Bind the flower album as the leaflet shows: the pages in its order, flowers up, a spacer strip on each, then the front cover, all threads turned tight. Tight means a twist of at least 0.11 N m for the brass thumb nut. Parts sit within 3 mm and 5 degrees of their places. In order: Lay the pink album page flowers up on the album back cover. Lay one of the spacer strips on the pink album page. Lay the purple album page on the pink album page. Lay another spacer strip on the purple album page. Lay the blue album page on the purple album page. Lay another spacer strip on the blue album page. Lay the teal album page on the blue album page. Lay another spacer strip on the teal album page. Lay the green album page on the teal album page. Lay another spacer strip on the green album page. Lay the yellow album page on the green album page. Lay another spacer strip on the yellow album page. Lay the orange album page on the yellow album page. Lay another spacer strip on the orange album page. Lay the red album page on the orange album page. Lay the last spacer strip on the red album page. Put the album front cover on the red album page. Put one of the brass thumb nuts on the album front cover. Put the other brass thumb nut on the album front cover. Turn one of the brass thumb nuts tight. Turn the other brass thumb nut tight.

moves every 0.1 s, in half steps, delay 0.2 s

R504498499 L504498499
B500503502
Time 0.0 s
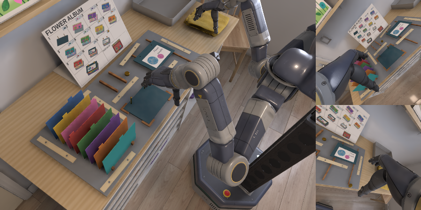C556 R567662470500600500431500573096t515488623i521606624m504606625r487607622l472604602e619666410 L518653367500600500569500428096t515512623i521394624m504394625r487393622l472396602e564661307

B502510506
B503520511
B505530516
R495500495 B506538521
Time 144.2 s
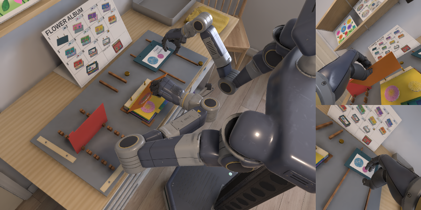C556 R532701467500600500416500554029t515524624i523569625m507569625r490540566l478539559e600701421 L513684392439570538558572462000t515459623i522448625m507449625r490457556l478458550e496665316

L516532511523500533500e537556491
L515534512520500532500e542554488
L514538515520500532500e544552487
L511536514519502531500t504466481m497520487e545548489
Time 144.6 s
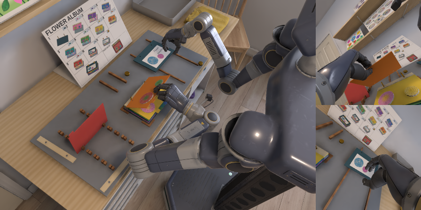C556 R532701466500600500416500554029t515524624i523569625m507569625r490540566l478539559e600702421 L516690395425546547539589475000t515459623i522448625m507450625r490457556l478458550e504678316

L508534514518502529500e542542492
L506528513517500523500e537534498
L505522508511500517500e529524501
L502512503506500510500e516512499
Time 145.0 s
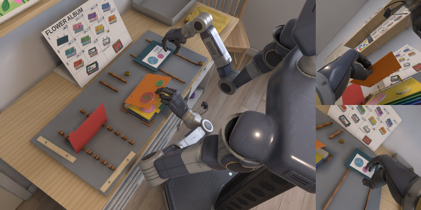C556 R532701466500600500416500554029t515524624i523569625m507569625r490540566l478539559e600701421 L517698399417521552517598488000t515459623i522448625m507450625r490457556l478458550e514689314

Le506504499
L502498499
hold
hold
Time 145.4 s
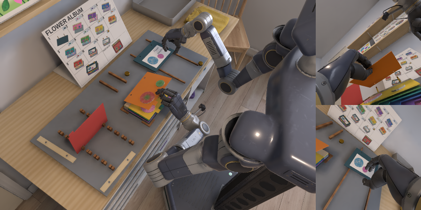C556 R532701467500600500416500554029t515524624i523569625m507569625r490540566l478539559e600701421 L518700400416513553511599493000t515459623i522448625m507450625r490457556l478458550e518692314

L501506497500500504500
L502514496501502509500e510508494
L505518497502502511500e518514491
L505520497501500513500e520514494
L505520497501500513500e520514497
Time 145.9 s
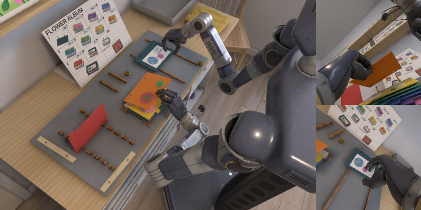C556 R532701467500600500416500554029t515524624i523569625m507569625r490540566l478539559e600701421 L518701400416511553508599493000t515459623i522448625m507450625r490457556l478458550e519693313

L505522497503502512500e518512498
L503520498502502511500e518512498
L503516498501500509500e520510497
L502512499501500506500e517510494
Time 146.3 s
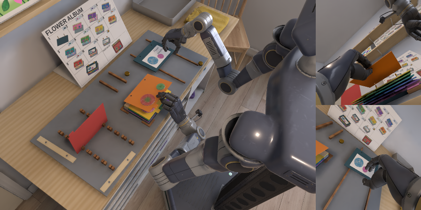C556 R532701467500600500416500554029t515524624i523569625m507569625r490540566l478539559e600701421 L519706400416502554498600494000t515459623i522448625m507450625r490457556l478458550e523696313

L502506499t503466481i497516492m497520486e515510493
L501504497e513508490
L501504497e511506491
L499502498i496514493e511506491
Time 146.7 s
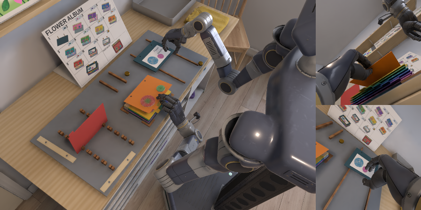C556 R532701467500600500416500554029t515524624i523569625m507569625r490540566l478539559e600702421 L519708400416497554494600495000t515459623i523448625m507450625r490457556l478458550e527698311

L499500498e511506491
L501500497i494512495e511504491
L502500496i493509496e511504491
L504500495i494511495
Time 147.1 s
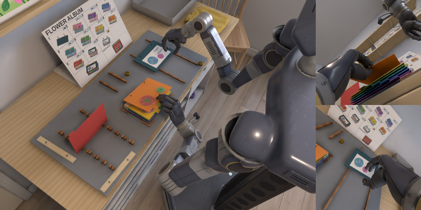C556 R532701467500600500416500554029t515524624i523569625m507569625r490540566l478539559e600702421 L519709400416498554494600495000t515460623i528450624m507449625r490457556l478458550e530700309

L505500497t504466481i496516492m497521486
hold
L504498500
L506498501
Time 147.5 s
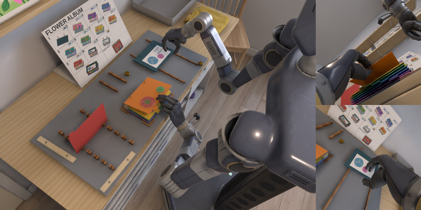C556 R532701467500600500416500554029t515524624i523569625m507569625r490540566l478539559e600701421 L519710399416498554494600495000t514459623i523448625m507449625r490457556l478458550e531700308

L503500501
hold
L499500498
L501502497
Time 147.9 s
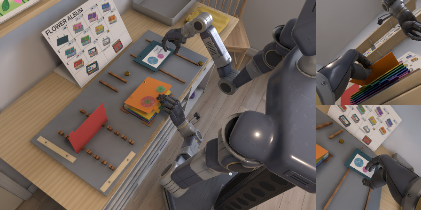C556 R532701466500600500416500554029t515524624i523569625m507569625r490540566l478539559e600701421 L519710400416497554494600495000t514459623i523448625m506449625r490457556l478458550e532700309

L501504494
hold
hold
hold
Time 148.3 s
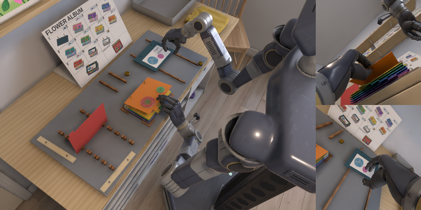C556 R532701467500600500416500554029t515524624i523569625m507569625r490540566l478539559e600701421 L519710400416497554494600495000t514459623i523448625m506449625r490457556l478458550e532701309

L503504498t502482492i499509496m499511493
L503506498t500499500i500501500m500501500
L503506498t500501500i500498500m499499500
L501506497t499502500i500497500m498497500
L499504498498500497500t499503499i500496499m499497499
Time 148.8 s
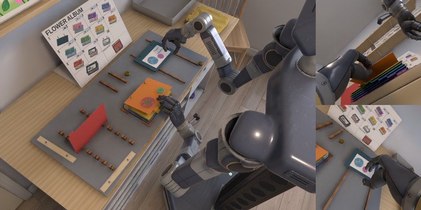C556 R532701467500600500416500554029t515524624i523569625m507569625r490540566l478539559e600701421 L519711400416497554494600495000t515460623i524448625m509449626r490457556l478458550e532701309

L500500500497500492500t500507500i499492500m500490500r500501502l500501501
L500498500498498489500t501507500i500493500m500491500r500503504l501502505
L500498500498498489500t501505501m500494500r500501505l500501504
L500500500498500489500r500501503l501502504
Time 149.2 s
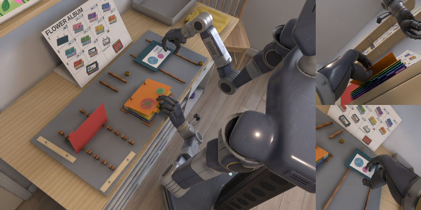C556 R532701467500600500416500554029t515524624i523569625m507569625r490540566l478539559e600701421 L519712400416500554496600494007t514465623i523442625m507443625r490457556l478458551e533701308

L499500498498500489500r500500502l501501504
L499498498498500489500r500500502l501501504
L502498499497500492500t500506500i500495500m500495500r500500502
L513500490500498496500t500507500i500493500m500493500r500500502
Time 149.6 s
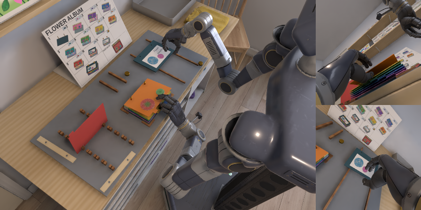C556 R532701467500600500416500554029t515524624i523569625m507569625r490540566l478539559e600701421 L519713400416508553505600492017t515470624i523438625m507437625r490459561l479461556e533701307

L528500480t500507500r500500502l500500501
L541498472499500498500t500507500r500500502
L547494466
L531478467494500490500t500500501r500501501
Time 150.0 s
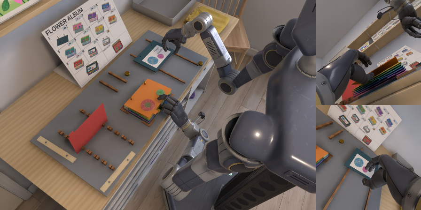C556 R532701467500600500416500554029t515524624i523569625m507569625r490540566l478539559e600701421 L522713398416512553509599492028t515474624i523432625m507431625r490459564l479461559e533701306

L508462467489500479500t500497500
L493450467483498473500
L487446468482498471500e458472467
L483444468483500468500e464474466
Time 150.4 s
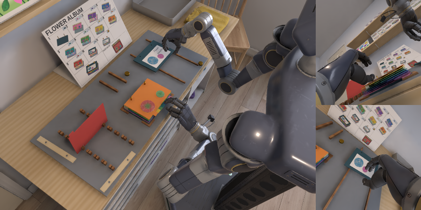C556 R532701467500600500416500554029t515524624i523569625m507569625r490540566l478539559e600701421 L528709391418522552518597487032t515478625i523431625m507431625r490460566l479461560e528699303

L483442468483498468500e470474467
L480442468484498470500e478476469
L474446469485496469500
L462452469488490470500
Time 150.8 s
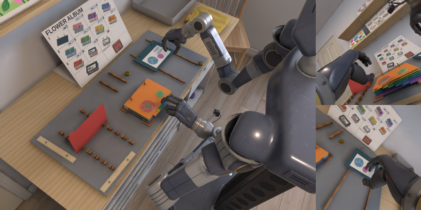C556 R532701466500600500416500554029t515524624i523569625m507569625r490540566l478539559e600701421 L525698384426549546541587473030t515476624i523431625m507430625r490460566l479461560e520692296

L452458469492484472500
L441466471496478474500
L434476473500472477500
L430484475504470481500
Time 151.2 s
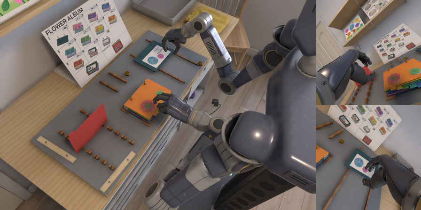C556 R532701466500600500416500554029t515524624i523569625m507569625r490540566l478539559e600701421 L517688377437569536562572469030t515476624i523431625m507430625r490460566l479461560e519690289

L429488476506468482500
L426490476504468483500
L426492476504468483500
L426496476504468483500
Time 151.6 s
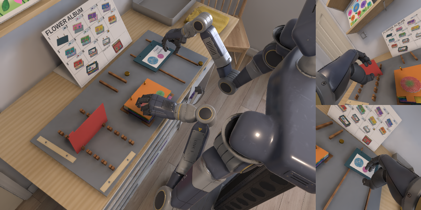C556 R532701466500600500416500554029t515524624i523569625m507569625r490540566l478539559e600701421 L501684370443579524578561486030t515476624i523431625m507430625r490460566l479461560e528696288

L427498477504468483500e486502542
L426498476505466485500e460486537
L424498477505466485500e449478532
L426498476504468483500e447474528
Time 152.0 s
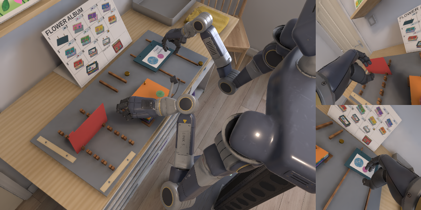C556 R532701466500600500416500554029t515524624i523569625m507569625r490540566l478539559e600701421 L484684365450586513587549508030t515476624i523431625m507430625r490460566l479461560e532699297

L426496476506468482500e448470526
L426494476506468482500
L426496476504468483500
L428498475504468483500
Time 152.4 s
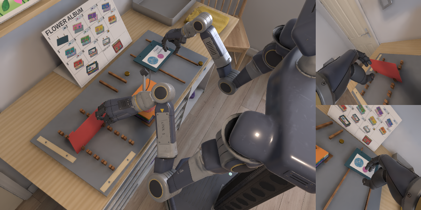C556 R532701466500600500416500554029t515524624i523569625m507569625r490540566l478539559e600701421 L468684359460592505588536532030t515476624i523431625m507430625r490460566l479461560e520694303

L428496475504470483500
L426496476504470483500
L425498474504468483500
L425498474505468485500
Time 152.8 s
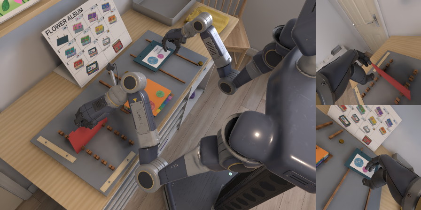C556 R532701466500600500416500554029t515524624i523569625m507569625r490540566l478539559e600701421 L451684354473596500581523553030t515476624i523431625m507430625r490460566l479461560e511686309

L425498474505468485500e458442526
L425496474504468483500
L425500474504470483500
L431518477503472486500
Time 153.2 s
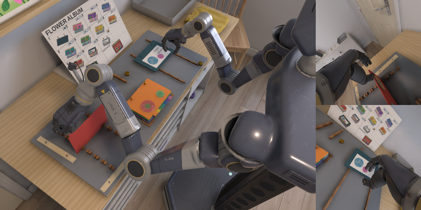C556 R532701466500600500416500554029t515524624i523569625m507569625r490540566l478539559e600701421 L434684348487599498568510573030t515476624i523431625m507430625r490460566l479461560e502675315

L443538477503476489500
L467568485501486494500
L491592494
L501596497
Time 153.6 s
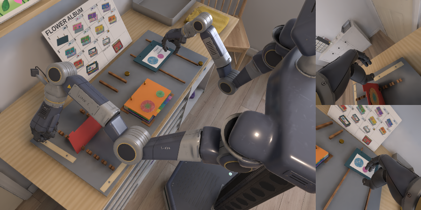C556 R532701466500600500416500554029t515524624i523569625m507569625r490540566l478539559e600702421 L420688343500600500551500586030t515476624i523431625m507430625r490460566l479461560e495661323

L503586498
L504564500
L503542501
L502520499
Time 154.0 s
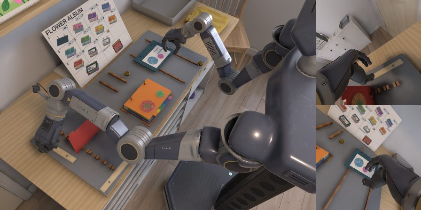C556 R532701466500600500416500554029t515524624i523569625m507569625r490540566l478539559e600701421 L418708343500600500549500587030t515476624i523431625m507430625r490460566l479461560e498667324

hold
hold
hold
hold
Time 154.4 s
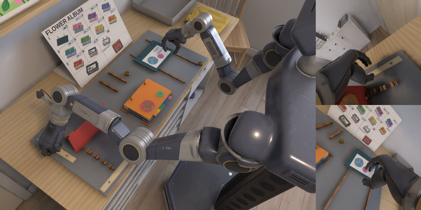C556 R532701466500600500416500554029t515524624i523569625m507569625r490540566l478539559e600701421 L418714343500600500550500587030t515476624i523431625m507430625r490460566l479461560e499668324

hold
hold
L504498500
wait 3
L504510500
L504524500
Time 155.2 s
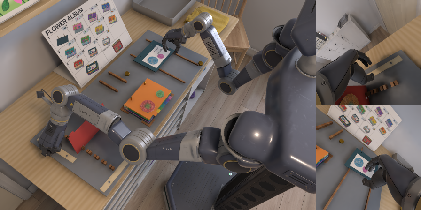C556 R532701466500600500416500554029t515524624i523569625m507569625r490540566l478539559e600701421 L418714343500600500550501587030t515476624i523431625m507430625r490460566l479461560e499669324

L504534500
L503536498
L503534498
L504526500
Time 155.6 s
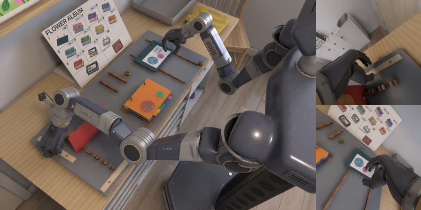C556 R532701466500600500416500554029t515524624i523569625m507569625r490540566l478539559e600701421 L419719343500600500550500587030t515476624i523431625m507430625r490460566l479461560e500670325

L504514500
hold
hold
Lt500497500i500503500m500504500
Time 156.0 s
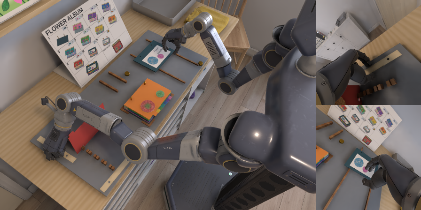C556 R532701466500600500416500554029t515524624i523569625m507569625r490540566l478539559e600701421 L419725343500600500550501587030t515476624i523431625m507431625r490460566l479461560e501671325

Lt500496500i500504500m500505500
Lm500505500
Lt500495500i500504500m500505500
Li500504500m500505500
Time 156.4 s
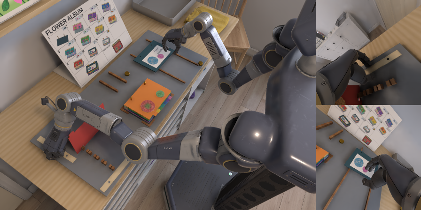C556 R532701466500600500416500554029t515524624i523569625m507569625r490540566l478539559e600701421 L419725343500600500550500587027t515475624i523433625m507433625r490460566l479461560e501671325

L502500496t500495500i500504500m500505500
Lt501494500i500504500m500506500
Lt500494500i500504501m500506500
Lt500492499i500504500m500506499
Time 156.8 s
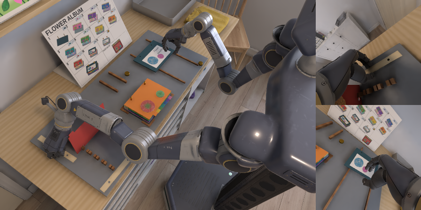C556 R532701467500600500416500554029t515524624i523569625m507569625r490540566l478539559e600701421 L419725343500600500550500587019t515473625i523438625m507440625r490460566l479461560e501671325

Lt500497499i500506500m500501499
Li500506499
Li500506500
Lt501496499i500501499m500502499
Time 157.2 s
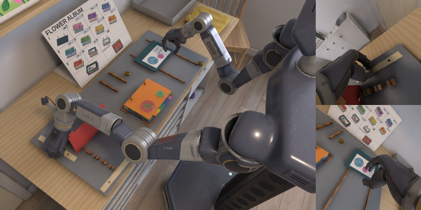C556 R532701466500600500416500554029t515524624i523569625m507569625r490540566l478539559e600701421 L419725343500600500550500587009t514468625i523443626m507445625r490460566l479461560e501671325

Lt501492498i499502498m499504499r500499498l500499498
Lt501491498r500500497l501500497
Lr500500497l501500497
Lr500500497l501499497
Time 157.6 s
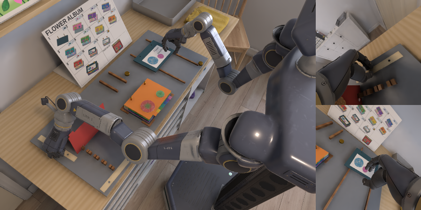C556 R532701466500600500416500554029t515524624i523569625m507569625r490540566l478539559e600701421 L419725343500600500550500587007t515468624i523447625m507445625r490460565l479461559e501671325

Lr500500497l500500498
Lr500500497l500500498
L503500498
L503486498r500499498l500499498
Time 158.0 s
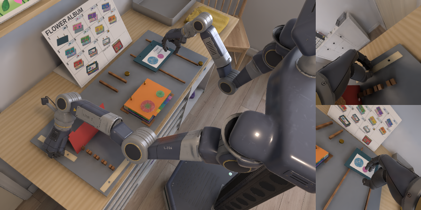C556 R532701466500600500416500554029t515524624i523569625m507569625r490540566l478539559e600701421 L419725343500600500550500587007t514467624i523447625m506444625r490460561l479460555e501670325

L503468498
L502444499
L502428499r499499499l500499499
L502412499e481472493
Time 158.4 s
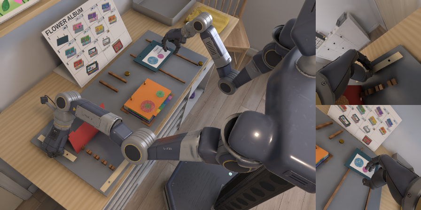C556 R532701466500600500416500554029t515524624i523569625m507569625r490540566l478539559e600702421 L419722343500600500550500587005t515466624i523448624m506443626r490459558l479460553e501671325

L502400499
L502394499
L504396500
L513404509501506497500
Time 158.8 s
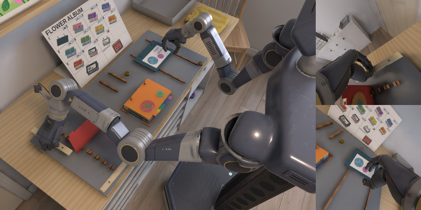C556 R532701466500600500416500554029t515524624i523569625m507569625r490540566l478539559e600702421 L419703343499600500550501587005t515466624i523448624m506443626r490458558l478459552e497666323

L524416520501514497500
L541450536501524497500
L554484549502532496500
L557500554501536494500
